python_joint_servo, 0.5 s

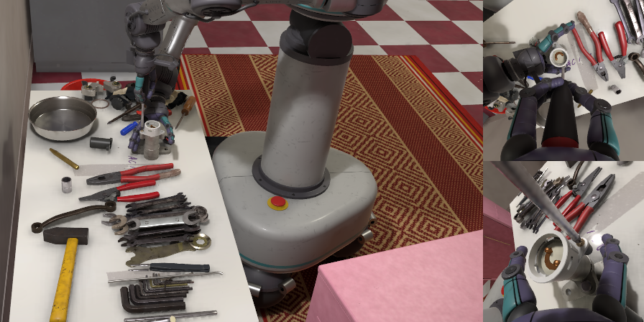R joints 50 11 58 42 28 -34 -25, 334 8 47, 18 85 -50, 79 -42 -44, 83, tips 0 -49 96, 8 48 97, -8 48 97. L joints 88 -4 51 66 -74 -55 -54, 351 -9 154, -2 1 -100, 50 87 0, 7, tips 0 10 95, 8 -5 94, -8 -11 96. Torso joints 15. Camera 475 1153 838, -24 -78 -58, -97 21 11
right.servo_j([0.873, 0.196, 1.011, 0.732, 0.487, -0.596, -0.436])
right.gripper.move(0.083)
right.move_thumb(0.000, -0.049, 0.096)
right.move_index(0.008, 0.048, 0.097)
right.move_middle(-0.008, 0.048, 0.097)
left.servo_j([1.528, -0.072, 0.892, 1.153, -1.288, -0.955, -0.949])
left.gripper.move(0.007)
left.move_thumb(0.000, 0.010, 0.095)
left.move_index(0.008, -0.005, 0.094)
left.move_middle(-0.008, -0.011, 0.096)
torso.move(0.015)

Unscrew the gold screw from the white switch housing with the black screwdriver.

right.servo_j([0.872, 0.195, 1.010, 0.730, 0.487, -0.597, -0.435])
right.move_thumb(0.000, -0.048, 0.096)
left.servo_j([1.564, -0.104, 0.807, 1.154, -1.182, -0.878, 0.173])
left.gripper.move(0.000)
left.move_thumb(0.000, -0.010, 0.083)
left.move_index(0.008, 0.003, 0.090)
left.move_middle(-0.008, 0.011, 0.083)
